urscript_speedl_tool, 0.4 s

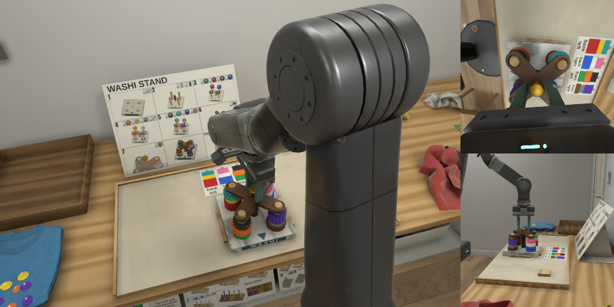R 41 604 512, 0 100 0, -40 0 92, 38. Base. Camera 741, -2 68 73, 100 3 0

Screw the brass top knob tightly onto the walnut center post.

speedl(in_tool([0.000, 0.000, 0.000, -0.01, 0.00, -2.18]), a=5)
rq_move(166)
set_base([0.000, 0.000, 0.000])
